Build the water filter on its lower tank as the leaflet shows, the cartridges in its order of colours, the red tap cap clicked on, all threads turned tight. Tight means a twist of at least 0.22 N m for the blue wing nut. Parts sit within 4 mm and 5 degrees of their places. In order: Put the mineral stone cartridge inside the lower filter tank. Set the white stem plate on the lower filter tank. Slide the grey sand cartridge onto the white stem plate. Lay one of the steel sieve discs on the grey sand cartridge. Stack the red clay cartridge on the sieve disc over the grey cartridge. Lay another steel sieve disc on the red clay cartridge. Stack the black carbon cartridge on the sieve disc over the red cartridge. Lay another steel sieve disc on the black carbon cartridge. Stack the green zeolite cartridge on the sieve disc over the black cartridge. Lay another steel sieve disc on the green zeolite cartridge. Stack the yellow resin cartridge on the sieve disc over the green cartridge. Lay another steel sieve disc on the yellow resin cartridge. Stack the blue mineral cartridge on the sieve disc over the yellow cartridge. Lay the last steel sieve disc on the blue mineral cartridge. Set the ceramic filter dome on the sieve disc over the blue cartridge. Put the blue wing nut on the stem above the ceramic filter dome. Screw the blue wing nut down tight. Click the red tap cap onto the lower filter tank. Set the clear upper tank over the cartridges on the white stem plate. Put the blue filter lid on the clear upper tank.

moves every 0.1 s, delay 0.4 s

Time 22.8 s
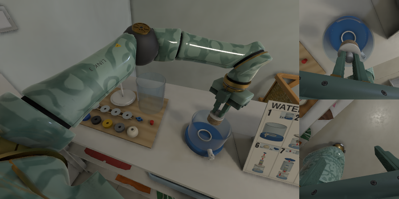C542 R609656216500600500572500431110e613563154 L565594330500600500549500413017e494530327 E536542

L498521500
L498535499
L498543499
L499543500500501500500
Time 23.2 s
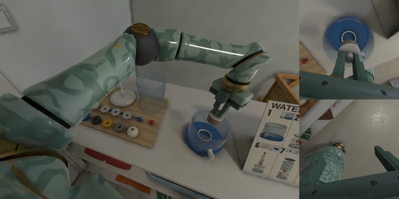C542 R609657216500600500572500431110e613563154 L565595330500600500550500413017e494530327 E536542

L500539500
L500529500
L499519499
L499512499
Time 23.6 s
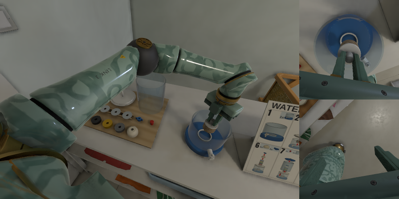C542 R609657216500600500572500431110e613563154 L565610330500600500549500413017e494537328 E536542

L500509499
L500508499
hold
hold
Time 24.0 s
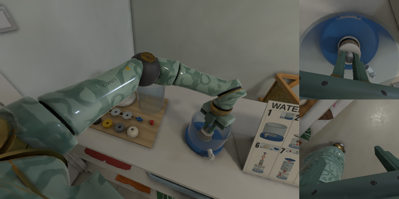C542 R609656216500600500572500431110e613563154 L565622330500600500549500413017e496546328 E536542

L500499500
hold
hold
hold
L499499499500500500528
